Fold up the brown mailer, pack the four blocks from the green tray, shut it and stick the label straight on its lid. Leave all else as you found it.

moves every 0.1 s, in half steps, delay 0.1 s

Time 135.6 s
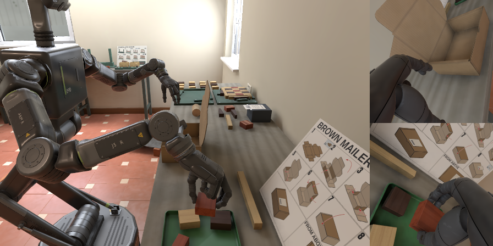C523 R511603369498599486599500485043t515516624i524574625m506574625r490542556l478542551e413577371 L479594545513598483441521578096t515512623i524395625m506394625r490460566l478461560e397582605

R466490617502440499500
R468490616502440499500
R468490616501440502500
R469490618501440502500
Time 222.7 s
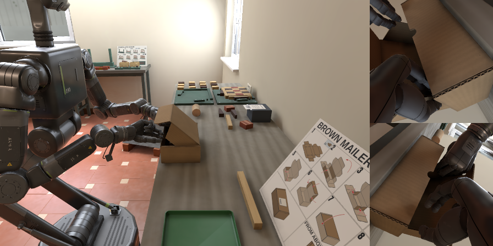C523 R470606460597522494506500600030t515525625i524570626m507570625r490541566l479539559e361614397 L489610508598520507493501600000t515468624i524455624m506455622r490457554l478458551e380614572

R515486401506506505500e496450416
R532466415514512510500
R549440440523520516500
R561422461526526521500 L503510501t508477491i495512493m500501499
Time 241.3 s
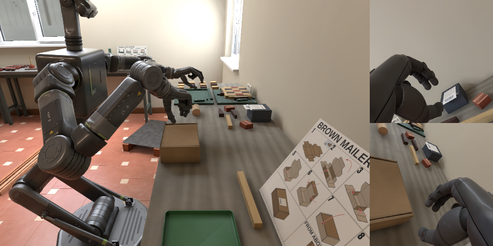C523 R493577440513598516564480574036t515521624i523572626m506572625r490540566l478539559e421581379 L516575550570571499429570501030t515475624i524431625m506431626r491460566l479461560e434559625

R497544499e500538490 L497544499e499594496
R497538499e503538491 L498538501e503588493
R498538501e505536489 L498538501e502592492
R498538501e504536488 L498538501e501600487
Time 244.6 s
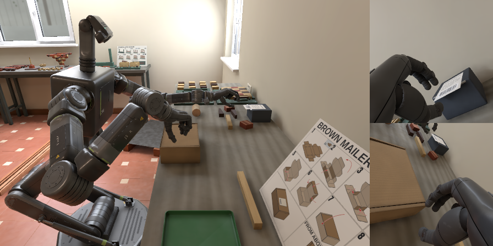C523 R493594440513598516564479574036t515521624i523572626m506572625r490540566l478539559e422595374 L570606569577563508437577493030t515475624i524431625m506431626r491460566l479461560e450609602

hold
L512508504
L527518504
L536522502
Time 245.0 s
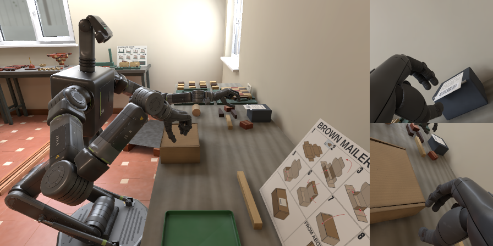C523 R493594440513598516564479574036t515521624i523572626m506572625r490540566l478539559e422595374 L572607570577563508437577493030t515475624i524431625m506431626r491460566l479461560e450609602

L537520504
L535516505
L538510506499498498500
L541506506
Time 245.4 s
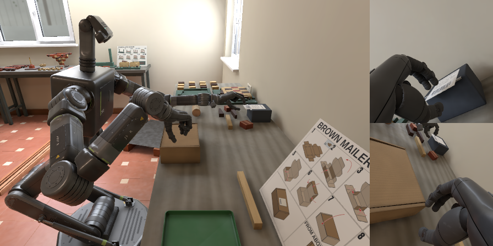C523 R493594440513598516564479574036t515521624i523572626m506572625r490540566l478539559e422595374 L580612571577563508437577493030t515475624i524431625m506431626r491460566l479461560e455609596

L537504504
L521500503
hold
hold
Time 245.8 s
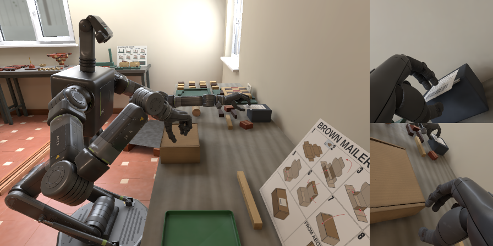C523 R493594440513598516564479574036t515521624i523572626m506572625r490540566l478539559e422595374 L587613571577563508437577492030t515475624i524431625m506431626r491460566l479461560e459607590

hold
L499498503
hold
hold
Lt500496500i500505500m500506500
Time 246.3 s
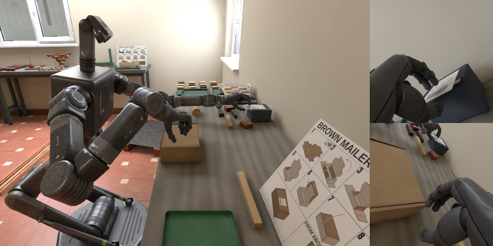C523 R493594440513598516564479574036t515521624i523572626m506572625r490540566l478539559e422595374 L587613572577563509437578492030t515475624i524431625m506431626r491460566l479461560e460607589

L498496501
L498494501t500496500i500505500m500506500
Lt500496500i500505500m500506500
L498494501t500496500i500505500m500506500
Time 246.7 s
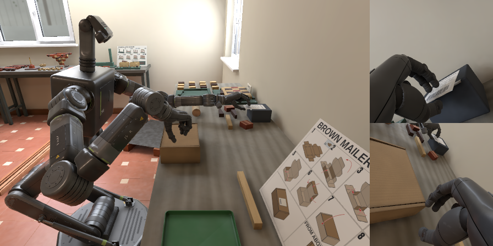C523 R493594440513598516564479574036t515521624i523572626m506572625r490540566l478539559e422595374 L587612572577563508437578492020t515471624i524436625m506437626r491460566l479461560e460607589

Lt500496500i500505500m500506499
L498494501t500496500i500505500m500506499
L498494501t500496500i500505500m500505500
Lt500496500i500506500m500505500
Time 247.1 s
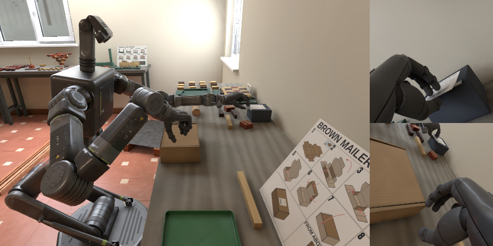C523 R493594440513598516564479574036t515521624i523572626m506572625r490540566l478539559e422595374 L587612572577563509437578492008t515466624i524443626m506445625r491460566l479461560e460607589

L498496501t500496500i500506500m500504500
L499494503t500496500m500501500
L499494503t500497499i499501499m500502499
L496488501t500493497i498502498m500504497r500500499l500500499
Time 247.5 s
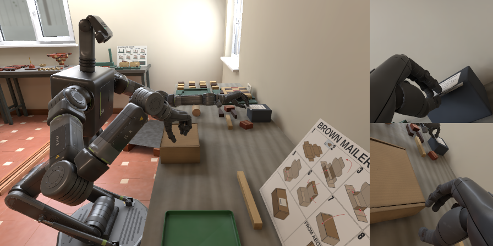C523 R493594440513598516564479574036t515521624i523572626m506572625r490540566l478539559e422595374 L587611572577563509437578492001t515463625i524448626m506447626r491460566l479461560e460606590

L491480501t501490496i498504497m499506496r500500497l501500497e498488516
L486472500m499506497
L482466498r500500497l501499497
L476448497t500493498i499504499r499500497l501500497
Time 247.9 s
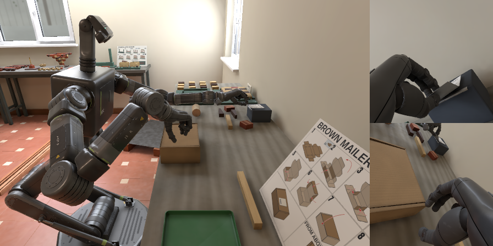C523 R493594440513598516564479574036t515521624i523572626m506572625r490540566l478539559e422595374 L586607572577563509437578492000t515460623i523448624m506449624r491460563l479461557e460605592

L470428499l500500498
L463418499r500500497l500500498
L459418497r500499497l500500498
L456422492e494468533
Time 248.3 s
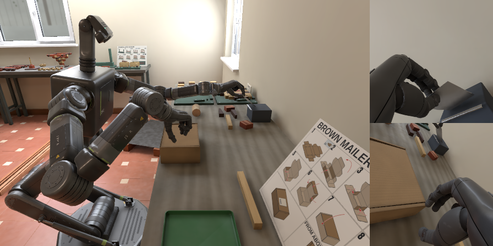C523 R493594440513598516564479574036t515521624i523572626m506572625r490540566l478539559e422595374 L579593571577563509438578492000t515461623i523449625m506449624r490460560l479460554e458601599

L449426486502502499500r500499498l500499498
L442442472
L436462459501504497500
L432480450499504496500r499499499l500499499
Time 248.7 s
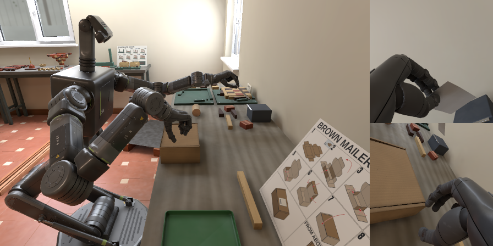C523 R493594440513598516564479574036t515521624i523572626m506572625r490540566l478539559e422595374 L569580566578562508438578493000t515461623i523449625m506449624r490459557l479460552e456596605

L431490445499504496500e487514506
L432496442499504496500
L432498442501504497500r500498499
L432498442501504497500
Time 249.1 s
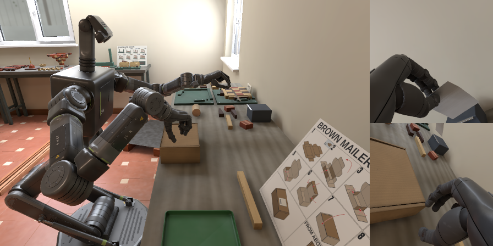C523 R493594440513598516564479574036t515521624i523572626m506572625r490540566l478539559e422595374 L555578554580560506440580495000t515461623i523449625m506449624r490458556l478459551e453599606

L431498441499506496500
L431498441499506496500e501518487
L432498442501504497500e505514482
L432496442499504496500e506516477
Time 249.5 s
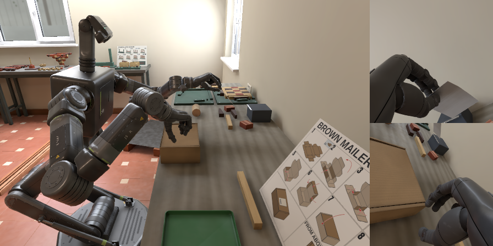C523 R493594440513598516564479574036t515521624i523572626m506572625r490540566l478539559e422595374 L541578542582558503442582497000t515461623i523449625m506449624r490457556l478459551e453603604

L431496441499504496500e507520471
L432500442501504497500t499492498i500504499e509522467
L433498444501504497500e511520463
L433498444499506496500e512520460
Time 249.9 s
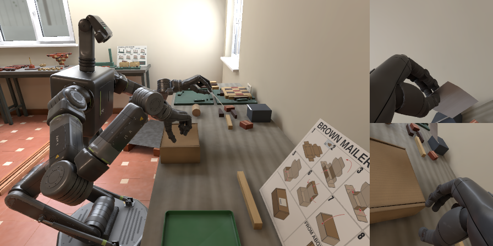C523 R493594440513598516564479574036t515521624i523572626m506572625r490540566l478539559e422595374 L527578529583555501445583499000t515460624i523449625m506449624r490457556l478459551e454607598

L436498445499506496500e512520458
L460498467501502497500
L483496490
L497498502
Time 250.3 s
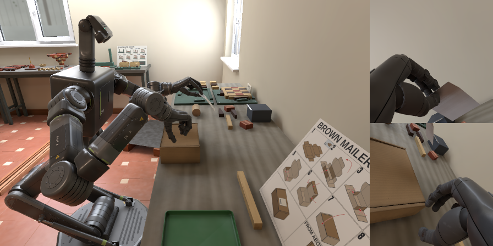C523 R493594440513598516564479574036t515521624i523572626m506572625r490540566l478539559e422595374 L517578520585553499447585500000t515460624i524449625m506449625r490457556l478459551e456611590

hold
hold
R498492501 L498492501e492512491
R497478502e494478499 L496476501e473528468
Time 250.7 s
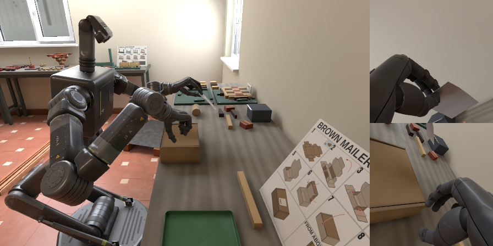C523 R493594440513598516564479574036t515521624i523572626m506572625r490540566l478539559e422595374 L517578520585553499447585500000t515460624i524449625m506449625r490457556l478459551e457611590

R494460502501500497500e490456500 L494460502499500498500e455530451
R494446502e491446501 L495446503501500497500e449518443
R497440502e498446504 L497442502t499491496i499505498m500505498e453508438
R499446503e501450504 L499448503e457496444
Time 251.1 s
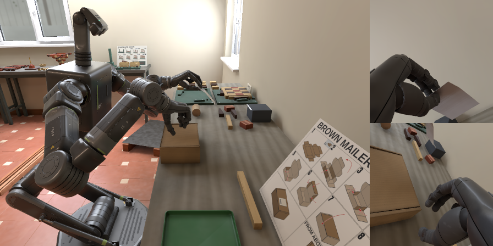C523 R492587440514598516564478574036t515521624i523572626m506572625r490540566l478539559e421588374 L516570520585553499447585500000t515460624i524449625m506449625r490457556l478459551e449615581

R501454502e496454505 L501456502e460488455
R499460503e493456505 L499460503e459484458
R499462503e493456505 L499462503e458484453
R499468503e493458505 L499468503498500501500e455486451
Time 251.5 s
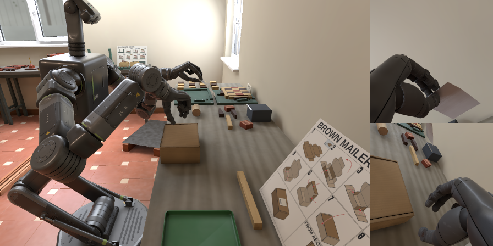C523 R492577440514598516564478574036t515521624i523572626m506572625r490540566l478539559e420578375 L516560520585553499447585501000t515461623i524450625m506450625r490457556l478459551e441613570

R501478502498500501500e491466504 L501480502t499491497i499503499e451492449
R501492502 L501496502e462504458
Le483508478
R499500503
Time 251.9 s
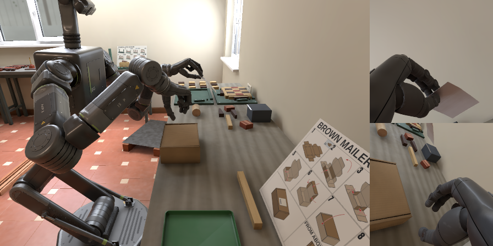C523 R493573440513598516564480574036t515521624i523572626m506572625r490540566l478539559e419571376 L517557520585553498447585500000t515461623i524449625m506450625r490457556l478459551e432612561

hold
L497494502500500500500
L497496502
B493495501
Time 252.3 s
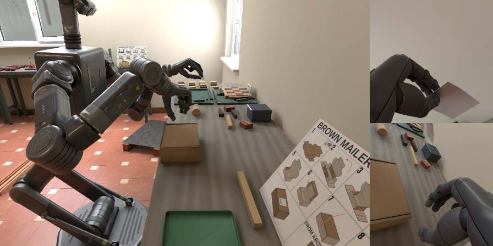C523 R493573440513598515564479574036t515521624i523572626m506572625r490540566l478539559e419571376 L517556520585553498447585500000t515461623i524449625m506450625r490457556l478459551e432612560

B482485502
B472477502
R487494492502500499500 B467473502
B470476502
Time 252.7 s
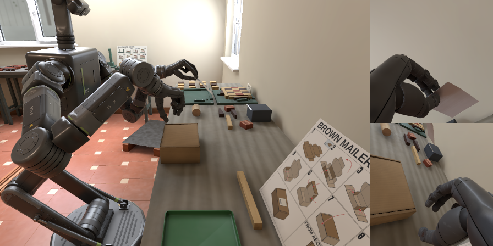C523 R485573434513598515563480575036t515521624i523572626m506572625r490540566l478539559e412571370 L508556514585553499447585500000t515461623i524449625m506450625r490457556l478459551e425612555

B481485502
hold
hold
hold
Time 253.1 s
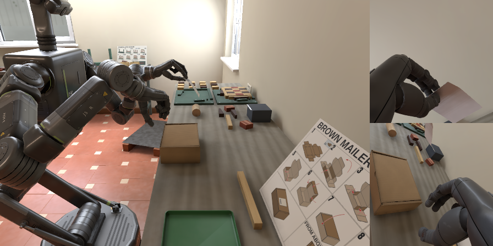C523 R476573428514598516563479575036t515521624i523572626m506572625r490540566l478539559e405571364 L500556508585553499447585500000t515461623i524449625m506450625r490457556l478459551e415612548

hold
hold
hold
hold
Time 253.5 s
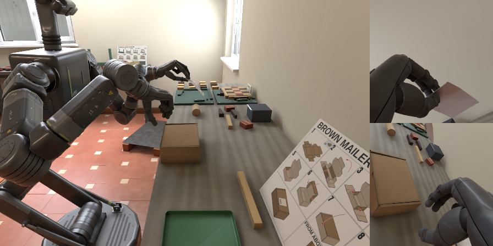C523 R478573428513598516563479575036t515521624i523572626m506572625r490540566l478539559e405571364 L501556509585553499447585500000t515461623i524449625m506450625r490457556l478459551e416612548

hold
hold
L499498503
R499500503 L497500499
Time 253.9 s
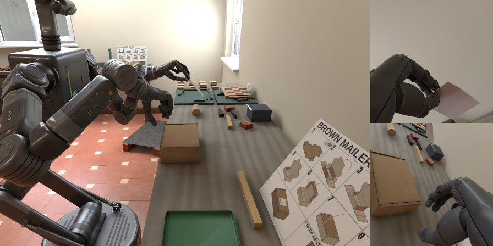C523 R478573429513598516563479575036t515521624i523572626m506572625r490540566l478539559e405571364 L501556509585553499447585500000t515461623i524449625m506450625r490457556l478459551e416612548

R518518516494486499500 L488518479502498499500e495502511
R541540535487466502500 L477542453504496495500e494502523
R556554547482456502500 L473558439505496494500e499500527
R560558549481454501500 L472562434505496494500e507494522
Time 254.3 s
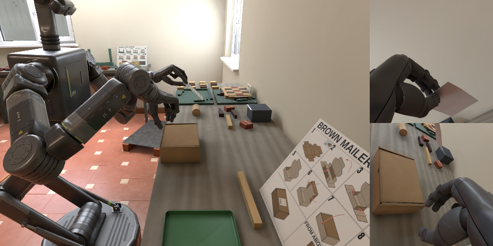C523 R483579433510599512551484585036t515521624i523572626m506572625r490540566l478539559e411573368 L498562502586551502449586501000t515461623i524449625m506450625r490457556l478459551e415613551

R560558549483454500500 L471560433505496494500e499500498
R557558548483454500500 L468560432505496494500e482512474
R555558549481454501500 L468562432505496497500e470520460
R553554546481456501500 L468560435505496497500e472516459
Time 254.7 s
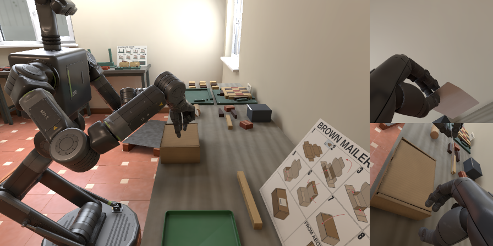C523 R496592442507600502520496598036t515521624i523572626m506572625r490540566l478539559e427576383 L493575488588547507452588503000t515461623i524449625m506450625r490457556l478459551e414613551

R538538535487468499500 L471570447504498495500e469516473
L475576464502498496500e469516490
L482554481502500499500
L490522492
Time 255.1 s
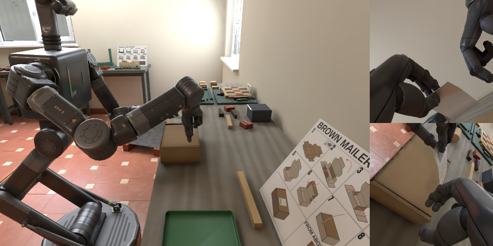C523 R502598448507600496501504600036t515521624i523572626m506572625r490540566l478539559e437574394 L487590478589545510455589504000t515461623i524449625m506450625r490457556l478459551e407617545

hold
L501498504500500500500
hold
hold
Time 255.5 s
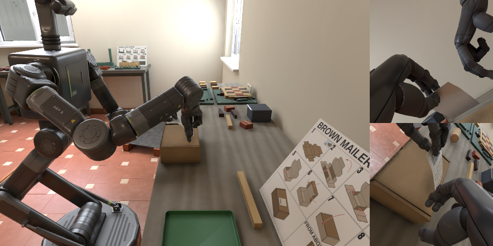C523 R502598448507600496502503600036t515521624i523572626m506572625r490540566l478539559e437574394 L487591478589545510455589504000t515461623i524449625m506450625r490457556l478459551e406617545

hold
hold
hold
L498514501
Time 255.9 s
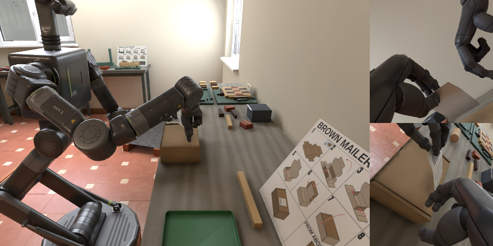C523 R502598448507600497502503600036t515521624i523572626m506572625r490540566l478539559e437574394 L487591478589545510455589504000t515461623i524449625m506450625r490457556l478459551e406617545

L499532503498502501500
L495540503499502506500
L488538503501502512500
L484534501501500516500
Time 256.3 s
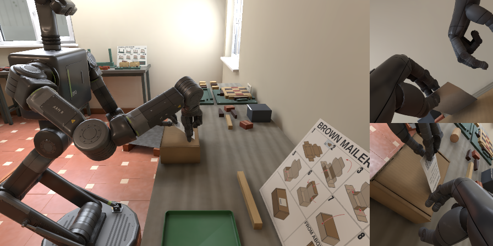C523 R502598448507600496502503600036t515521624i523572626m506572625r490540566l478539559e437574394 L487598478588547509452588504000t515461623i524449625m506450625r490457556l478459551e405618546

L484534501500500522500
L487534502501500526500
L489532502501500526500
L494518502500500517500
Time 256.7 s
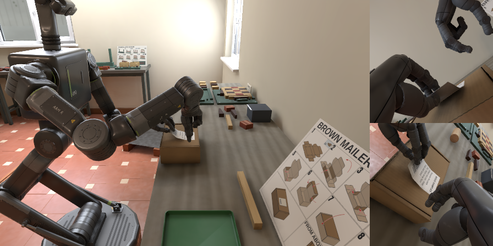C523 R502598448507600497502503600036t515521624i523572626m506572625r490540566l478539559e437574394 L484605478580559509441580505000t515461623i524449625m506450625r490457556l478459551e401620545

L497506502
L497498502
hold
hold
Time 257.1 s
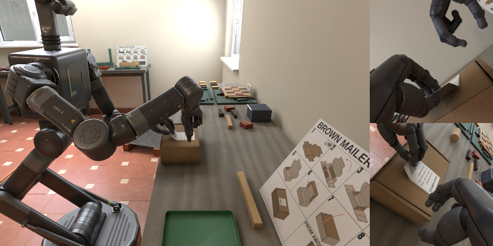C523 R502598448507600496502503600036t515521624i523572626m506572625r490540566l478539559e437574394 L483608478576565509435576505000t515461624i524449625m506450625r490457556l478459551e400620544

R498504533
R500510563
R501514579
R501512577
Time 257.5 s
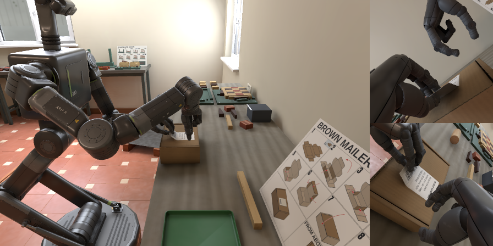C523 R502600456507600496502503600036t515521624i523572626m506572625r490540566l478539559e438575397 L483608478576565509435576505000t515461624i524449625m506450625r490457556l478459551e400620544

R500512575
R499514573
R500522570
R500530563
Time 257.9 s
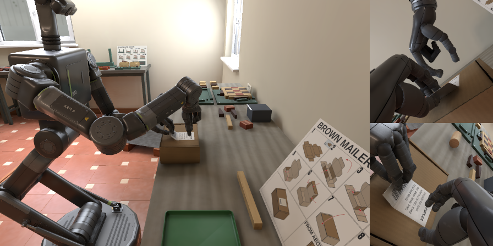C523 R503603471507600496502504600036t515521624i523572626m506572625r490540566l478539559e442577406 L483608478576565509435576505000t515461624i524449625m506450625r490457556l478459551e400620544

R499528542
R500520517
R499514503
R498514501
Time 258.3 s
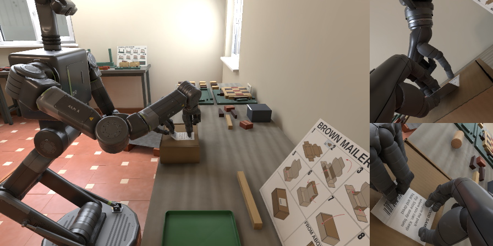C523 R503609478507600496502504600036t515521624i523572626m506572625r490540566l478539559e443579412 L483608478576565509435576505000t515461624i524449625m506450625r490457556l478459551e400620544

R497510499
Lt500491497
hold
Ri501502500
hold
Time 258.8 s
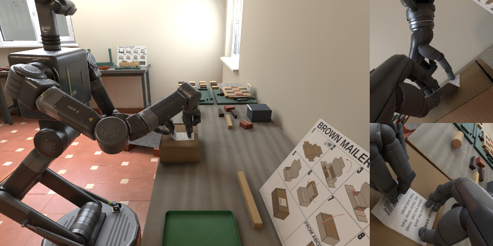C523 R503610478507600497502502600035t515521624i523571625m506572625r490540566l478539559e442580412 L483608478576565509435576505000t515461624i524449625m506450625r490457556l478459551e400620544

Lt500495499i500502500m500503499
Lt500501500i500501500m500501500
Li500499500m500499500
Ri501502501 Lt500502500i500498500m500498500
Lt500502500i500497500m500497500
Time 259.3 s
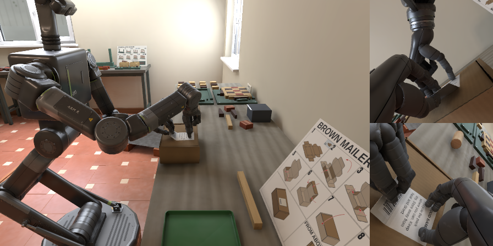C523 R503610478507600497502502600036t515521624i524572625m506572625r490540566l478539559e442580412 L483608478576565509435576505000t515463624i524449625m506449625r490457556l478459551e400620544

R497506499 Lt500503500i500496500m500496500
Lt500510500i500489500m500489500r500502504l500500502
Ri500503501 Lt500517500i500485500m500484500r500501503l500501503
Lt500517499i500487500r500502506l501502506
